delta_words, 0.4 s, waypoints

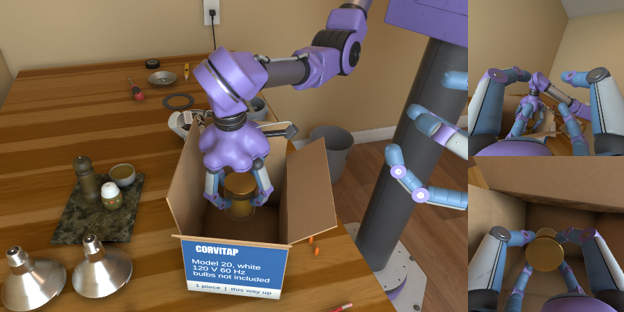R 17 533 534, 11 99 5, -68 11 -73, 63, tips 0 -43 179, 41 0 178, 0 40 178, -41 0 178. L 247 250 377, -81 -31 50, 46 -86 21, 88, tips 0 53 179, 54 0 179, 0 -54 179, -54 0 179. Camera 678, 1 64 77, 100 -1 0

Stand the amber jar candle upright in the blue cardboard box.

R left 1 down 65 tipleft 1 close 15t500519493i474498489m500475489r527499488 L right 0 open 1t500500500i500500500m500500500r500500500
